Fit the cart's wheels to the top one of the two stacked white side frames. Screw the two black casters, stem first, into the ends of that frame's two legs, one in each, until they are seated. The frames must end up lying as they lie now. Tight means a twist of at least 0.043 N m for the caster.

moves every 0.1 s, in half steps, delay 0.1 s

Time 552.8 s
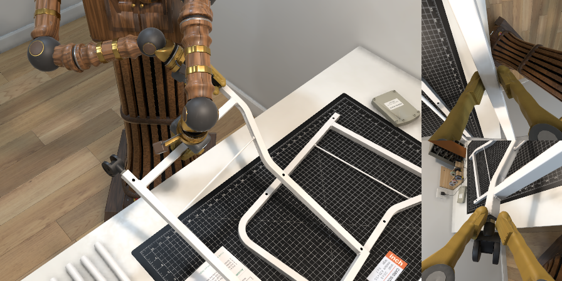C550 R517719482583554486445582486014e400703503 L491727434477592531428462558018e502645491

R500504513568536446500
R502504513566536446500
R502504513566536446500
R502504513568536446500
R505504512568534444500
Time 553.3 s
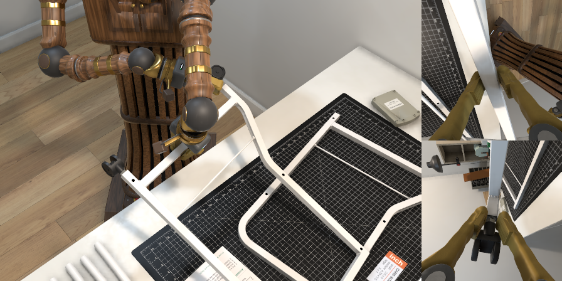C550 R516720482595523480487590543015e397726521 L491727434477592531428462558018e502645491

R505504512568534446500
R505504512568534446500
R503502511565534449515
R503502509545524464500
hold
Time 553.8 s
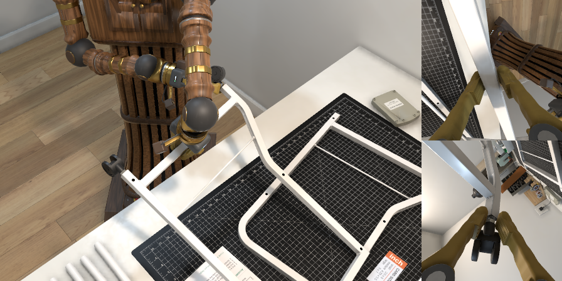C550 R517721483592499460535552578014e408742550 L491727434477592531428462558018e502645491

hold
hold
hold
hold
L504500520
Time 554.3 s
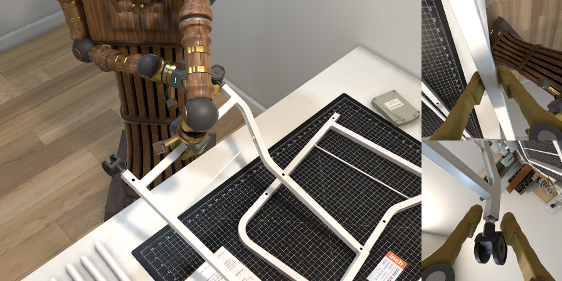C550 R517722483590497457539547579030e411743556 L491727434477592532428462558018e502645491

R500496506494496504500
R502494507469482524500
R501494504438468547500
R499494502418456566500
R497494501411452572500
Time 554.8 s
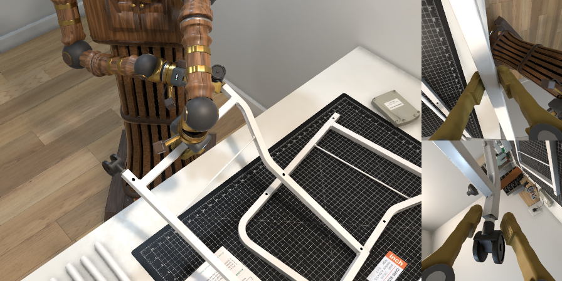C550 R517721483595505468520569570030e406740546 L491727434477592532428462558018e502645491

R499494502409450574500
R499494504409450574500
R499494504409450574500
R501492504411452572500
R502494507423458563500
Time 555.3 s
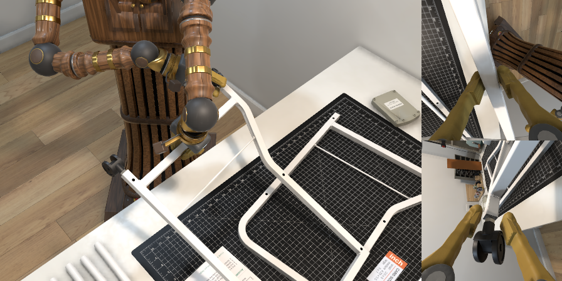C550 R517720482589543486457590505030e396714510 L491728434477592532427462557018e502645491

R502496507436464555500e536396447
R500498506450472543500
R500496506456476538500
R502496507448472544500
R504496508437468551500
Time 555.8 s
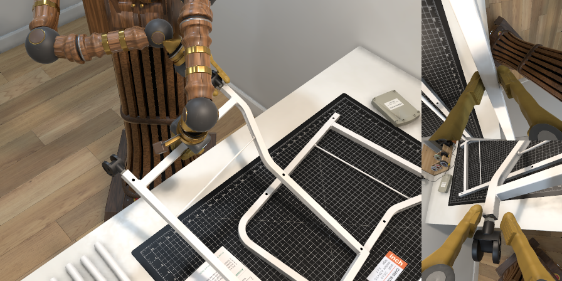C550 R517719483572567480433559455030e403692498 L491728434477592532427462557018e502645491

R502498507451474541500
R500498506474486521500
hold
hold
hold
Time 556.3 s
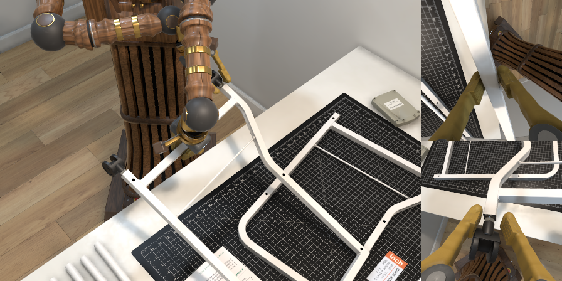C550 R518719483560575471431529434030e411679495 L491728434477592532427462557018e502645491

hold
hold
R500500506519510487500
R500500506535518476492
R500500506533518475500
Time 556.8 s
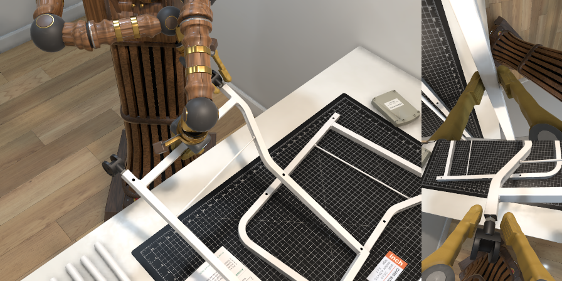C550 R518719483562574474431536438030e410680495 L491728434477592532428462557018e502645491

hold
hold
R502498507500500500488
hold
hold
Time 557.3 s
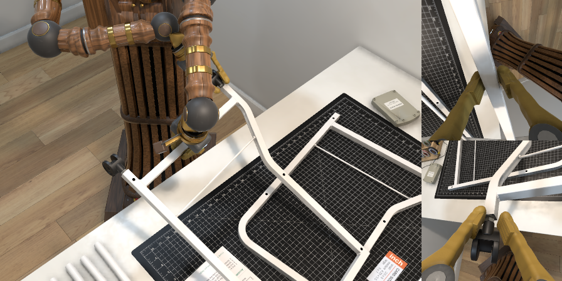C550 R518719483567571478431549447019e406686496 L491727434477592532428462558018e502645491

hold
R501500509503502499500
R499502508523512482500
R498502508545524464494
R498504508562532451500
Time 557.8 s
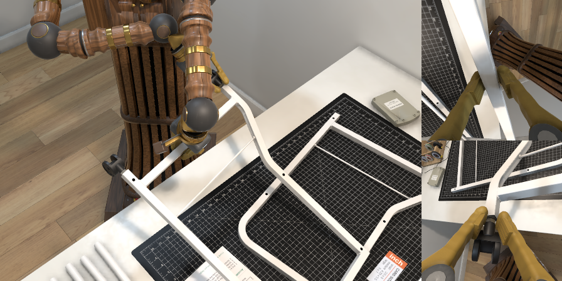C550 R518719482570568480432557454015e406687496 L491728434477592531428462558018e502645491

R499504510568534446504e458604545
R501504511568536444500e465608556
R500504513568536444500e473606565
R502504513568536444500e483600572
R502504513568534444500e493596580
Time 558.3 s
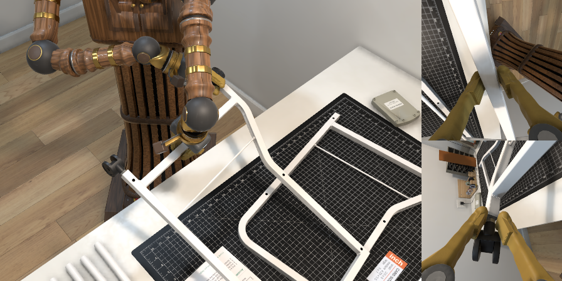C550 R517720482589543486458590509014e397709506 L491727434477592531428462558018e502645491

R503504516568534444500
R504506514570536445500
R504506514570536445500
R505504512570536445500
R505504512568536444500
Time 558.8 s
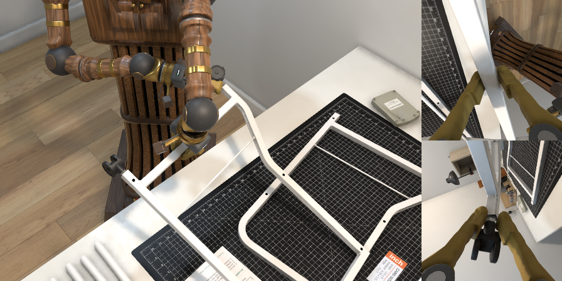C550 R517721483596511474507579561015e398732530 L491728434477592531428462558018e502645491

R505502512565534448515
R503502509545524464500
hold
hold
R501496504497498503500
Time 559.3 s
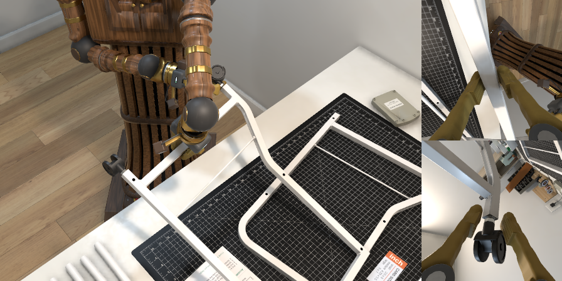C550 R517722483591497458539547579030e410742555 L491728434477592531428462558018e502645491

R500496506469482524500
R500494506440466548500 L503500522
R497494501420456565500
R497494501412454570500
R501494504410452572500e455366321
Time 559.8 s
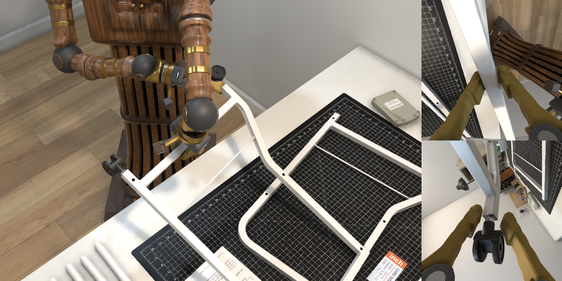C550 R517721483596511474507578562030e401736537 L491728434477592532427462557018e502645491

R501494504409450574500
R501494504411450574500
R501492504411452574500
R502492507411452572500
R501494509411452572500e553358433
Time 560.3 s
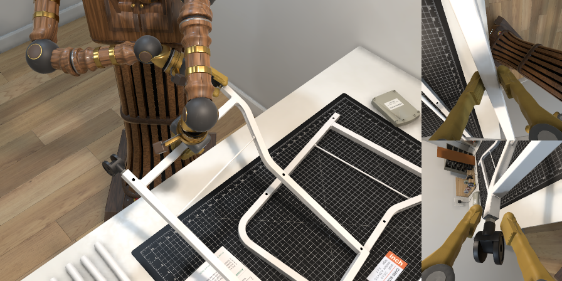C550 R518720483585551486448585491030e397708505 L491728434477592532428462557018e502645491

R502496507413452573500e562368453
R502496507416456570500 L501498517
R502496507442470549500
R500496506471484524500
hold
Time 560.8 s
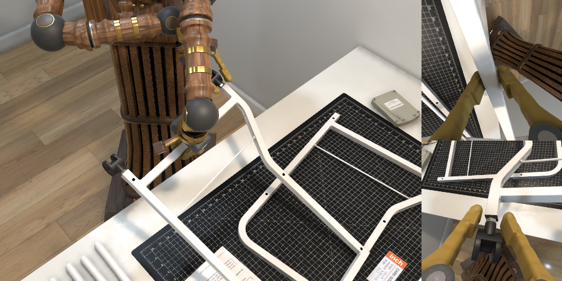C550 R518719483560575472431531435030e410679495 L491728434477592532428462557018e502645491

hold
L503498518
hold
R500500506499500502497
R498500506494498504500
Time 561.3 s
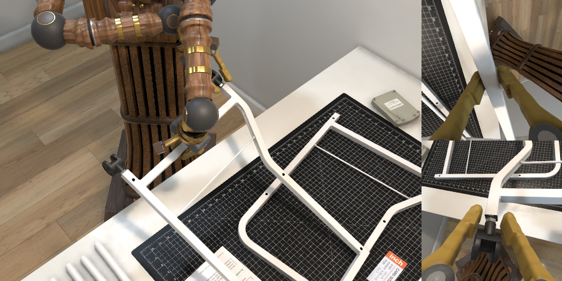C550 R518719483560575472431530434030e411678495 L491728434477592532427462557018e502645491

R498500506489494507492
R500498506489494507500
R500498506494496504488
hold
hold
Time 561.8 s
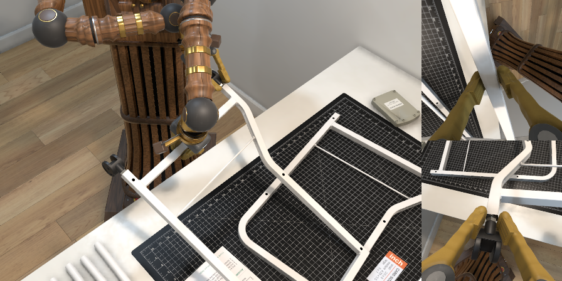C550 R518719483558576469432523430016e412676494 L491728434477592532427462557018e502645491

hold
R500500506503504497500
R498500506523514482493
R499502504547526465500
R497502503564534451500
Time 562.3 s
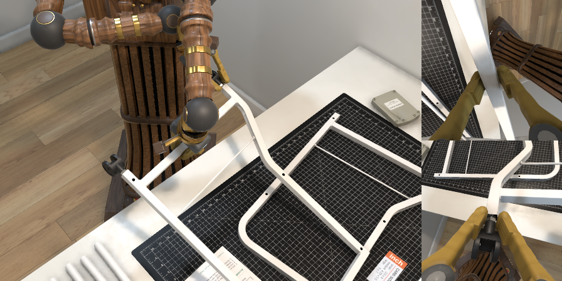C550 R518719483562574473432533435015e411678494 L491727434477592532427462557018e502645491

R497502503568536446500
R498502506568538444500
R499504508568538444500e455610547
R499504508570536445500e465610556
R499506510570536445500
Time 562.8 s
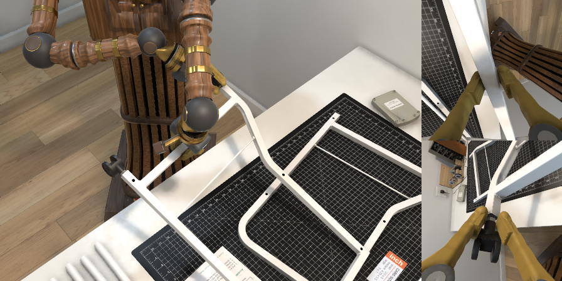C550 R517719482583554487445582484015e399698500 L491727434477592531427462558018e502645491

R501506511568536444500
R502506513568536444500
R504504514568536444500
R504504514570536445504
R504504514570536445500
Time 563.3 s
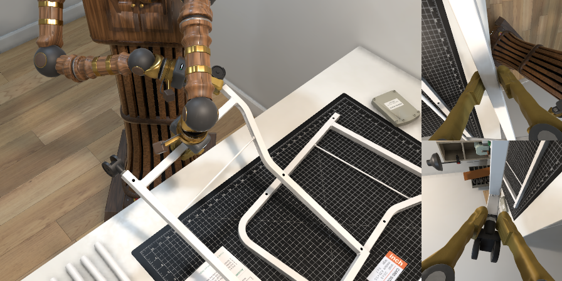C550 R516720482596523481487590542015e395723518 L491727434477592531428462558018e502645491

R504504514570534445500
R505504512568534444500
R505504512565534448511
R503504509545524464500
R502500507523512482500
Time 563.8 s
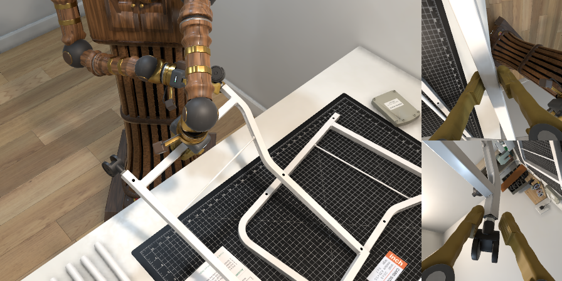C550 R517721483592498461535553578026e406741548 L491727434477592531428462558018e502645491

R499498504
R499496504497498503500
R502494507469484524500
R503494505440468548500
R499494502418458564500e417410303 L502502520
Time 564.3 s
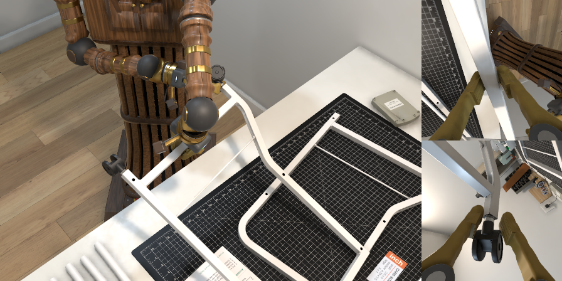C550 R517721484593499463531557576026e408742552 L491727434477592532428462558018e502645491

R497494501412454570500 L502502520
R499494504411452572500
R501492504411452574500e476348339
R499492504411452574500e499344365
R500494506411452574500
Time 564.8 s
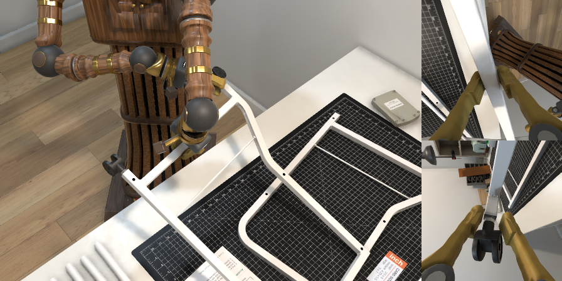C550 R517720483593534485470593522026e395720515 L491728435477592532428462558018e502645491

R502494507411450572500
R504494508411452572500
R502494507411452572500
R502494507417456568500
R502496507442470549500
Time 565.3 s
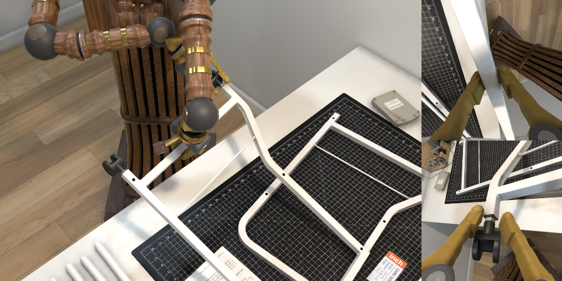C550 R518719483569569479432552448026e404688496 L491728434477592532428462557018e502645491

hold
hold
L501496515
R500498506500500500500
R500498506
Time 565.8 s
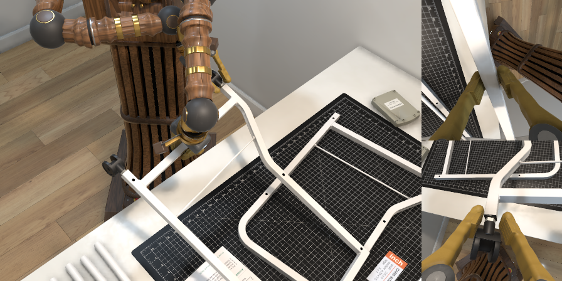C550 R518719483560575471431530434026e411677494 L491728434477592532427462557018e502645491

R500498506503502497503
R499500504525512481500
R498500506548524461500e450580513
R495502503566534446500
R494502504568536444493
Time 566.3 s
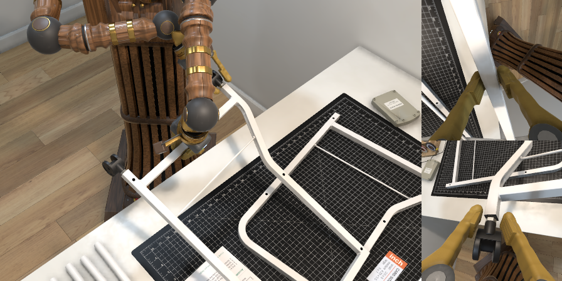C550 R518719483568570479431551448029e407682495 L491728434477592532427462557018e502645491

R496502505548526461500
hold
R502498507506504494500
R500498506501500498487
R498498506500500500500
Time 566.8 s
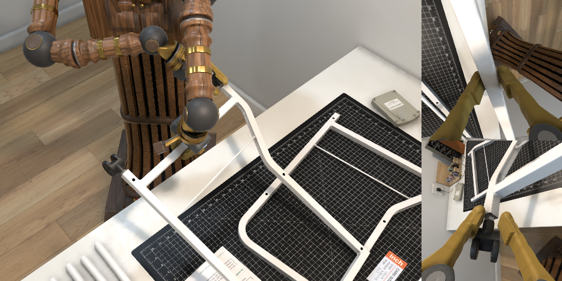C550 R517720483580558485440576475021e400697500 L491727434477592532428462557018e502645491

hold
hold
R500500506504502499500
R500502506522512484500
R500502506542522467494
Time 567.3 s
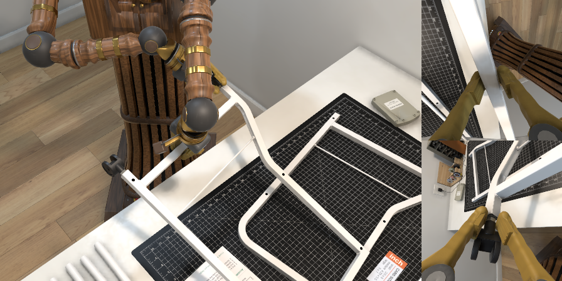C550 R517719483581557486441577476015e399697500 L491727434477592532427462557018e502645491

R498504508558530456500 L502500520
R499504510563532449500
R501504511565534448500
R502504513563534447500
R502504513565532448500
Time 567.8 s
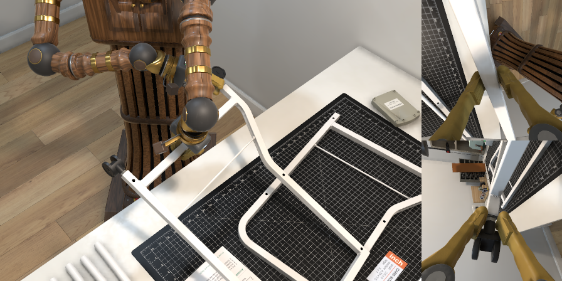C550 R517720482593532485472593526015e395715511 L491727434477592531427462558018e502645491

R502504513565532449500
R504504514565532449500
R504504514563534449500
R506502514563534449500
R505502512560530450511
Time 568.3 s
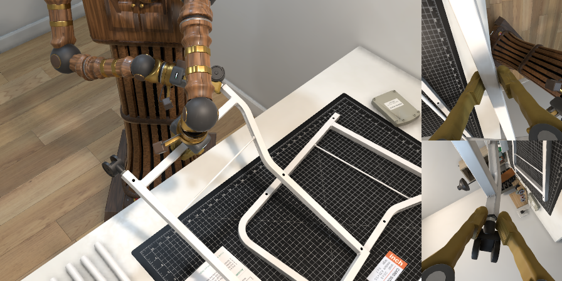C550 R516721483595505469519570569015e400736536 L491727434477592531427462558018e502645491

R503502511543520465500
hold
hold
R501496504495498503500
R503494505469484524500
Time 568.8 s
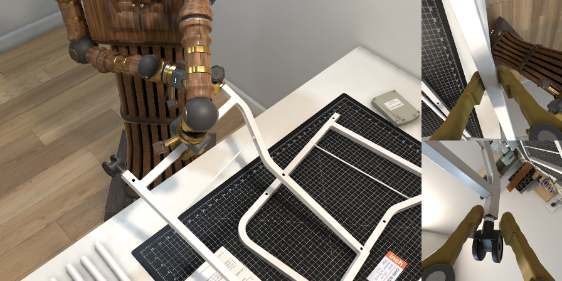C550 R517722484591496458539547579026e409742554 L491727434477592531427462558018e502645491

R503494505440468548500e431444343 L503500522
R499494502420458565500
R497494501412454570500
R499494504410452572500
R501492504409452574500
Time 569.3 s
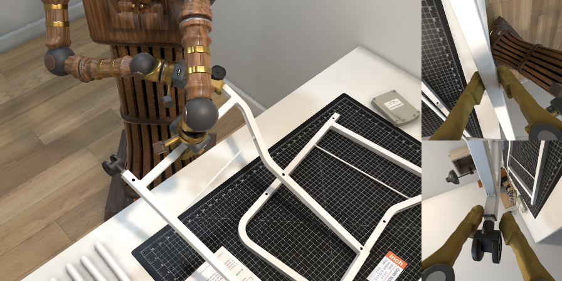C550 R517721483596517479495587550026e398732529 L491727434477592532428462557018e502645491

R501494504411452574500
R500494506411452574500
R502494507411452574500e538346414
R502494507411452574500
R503494509411452574500
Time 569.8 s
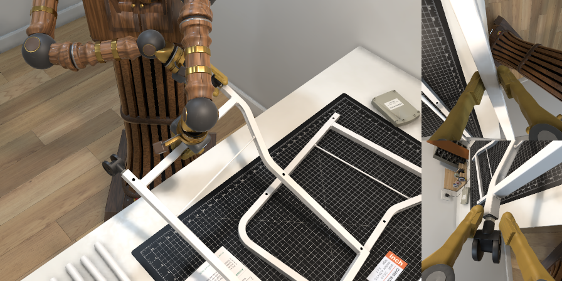C550 R517720483581557485441577476026e398699501 L491728434477592532428462557018e502645491

R503496509416456570500
R502496507442470549500
hold
hold
hold
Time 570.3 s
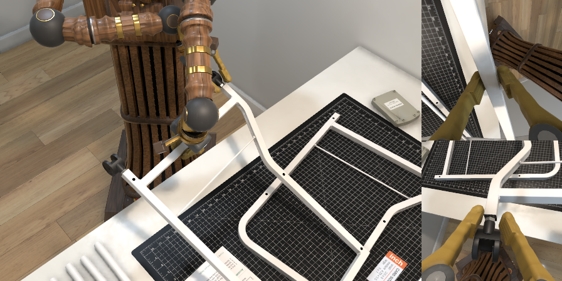C550 R518719483560575471431530434026e411676494 L491728434477592532427462557018e502645491

hold
hold
hold
R500498506494496504503
R500500506489492509496
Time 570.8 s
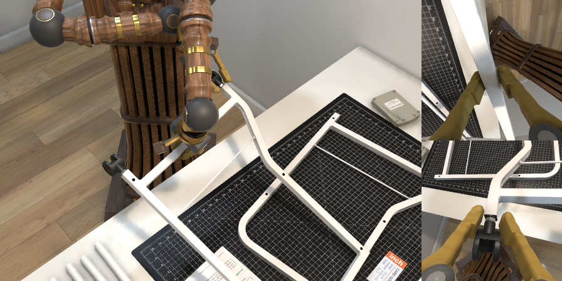C550 R518719483560575471431530434026e411676494 L491728434477592532427462557018e502645491

R499498508489494509500
hold
hold
R499498508500498500487
hold
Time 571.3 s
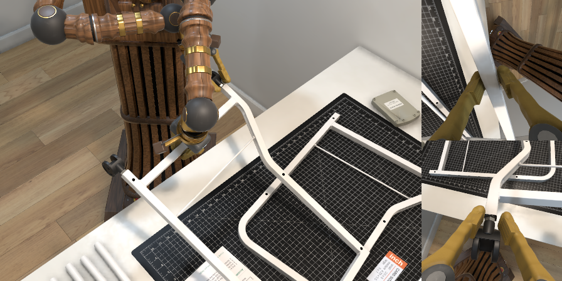C550 R518719483558575469432523430022e412673494 L491728434477592532427462557018e502645491

R501500509
hold
R501500509505504497500
R501500509525514483500
R499502508548526463495
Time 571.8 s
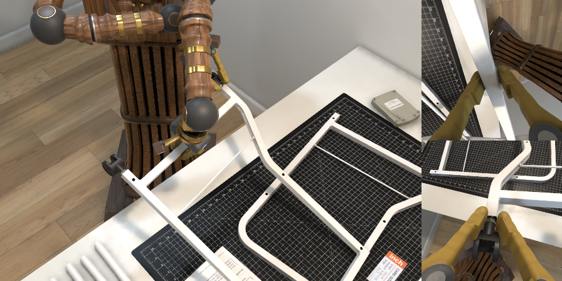C550 R518719483558575469432525431014e412674494 L491727434477592531428462558018e502645491

R498502508565532449500
R498502508568536444500e438610524
R501502511570536445500
R501504511570536445500
R500504513571536443500
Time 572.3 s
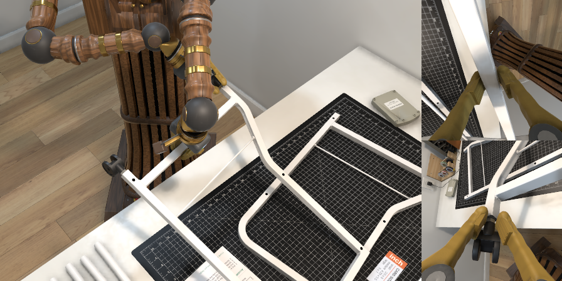C550 R517719482579560485439574472014e401692497 L491727434477592531428462558018e502645491

R500504513571536443500
R501504515569536442500
R503504516569536442500
R503504516569536442500
R503504516571534443500
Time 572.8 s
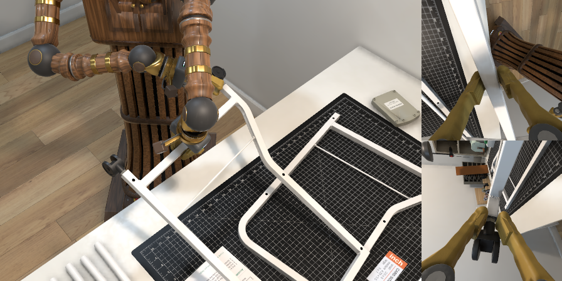C550 R516720482594529483477592531014e394717512 L491727434477592531428462558018e502645491

R505504516570534445500
R505504516570534445500
R505502516568536444500
R504502514566534446512
R503500511546524462500
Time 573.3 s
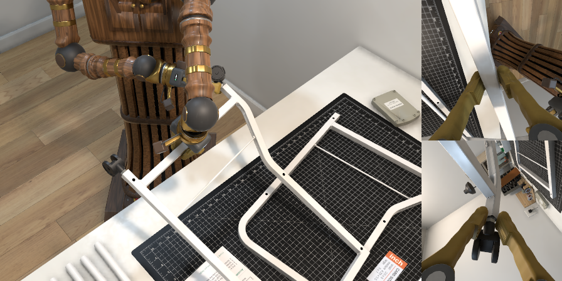C550 R517721483593501465527563573014e402738541 L491727434477592532428462558018e502645491

R501500511523510480500
hold
R499500504497498503500
R503496505469484524500
R503494505440468548500e429440342
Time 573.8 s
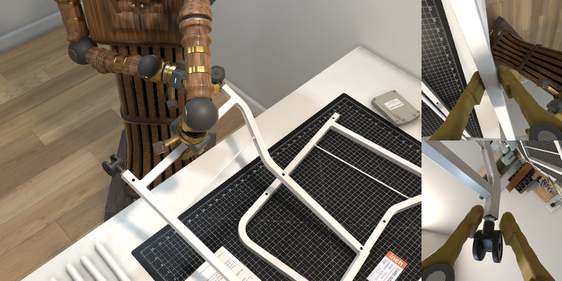C550 R517722484591496458538549579026e409743554 L491728434477592532427462557018e502645491

R499492502420458565500
R497494501412454570500
R499494504410452572500
R500494506411450574500
R500492506411452574500
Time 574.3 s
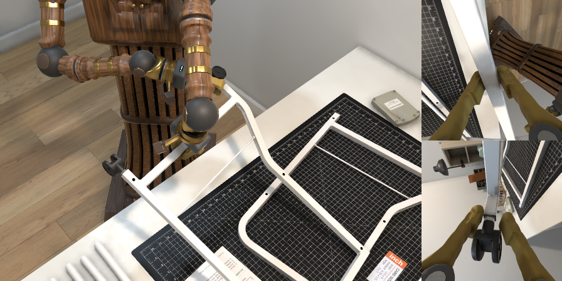C550 R517721483595525482482592536026e396726521 L491728434477592532428462557018e502645491

R500492506411452574500
R502494507411452572500e540348416
R502494507411452572500
R503496509411452572500
R504494508416456570500
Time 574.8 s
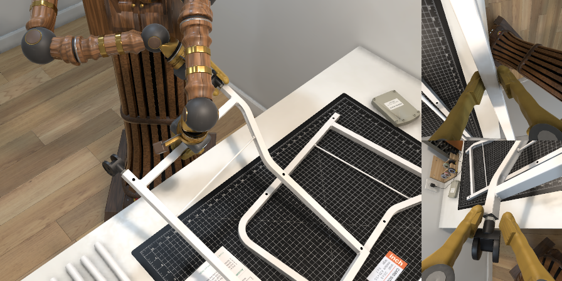C550 R517720483575564482435566461026e400692498 L491728434477592532428462557018e502645491

R502496507442470549500
hold
hold
hold
hold
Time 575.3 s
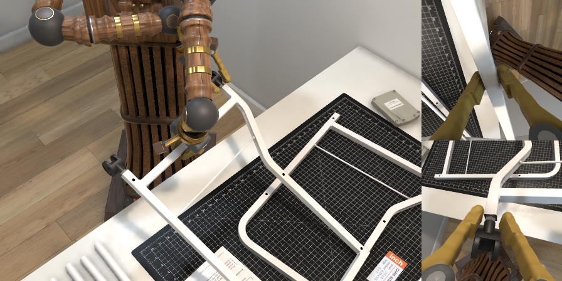C550 R518719483560575471431530434026e411675494 L491728434477592532427462557018e502645491

hold
hold
R499498504511506491503
R499498504522512484496
R499498504519510485500
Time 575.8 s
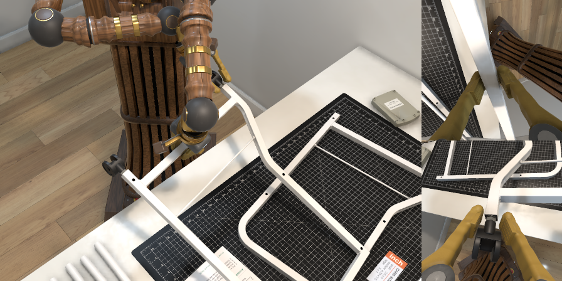C550 R518719483562574473431534436028e410675494 L491728434477592532427462557018e502645491

hold
hold
R502498507500500500487
hold
hold
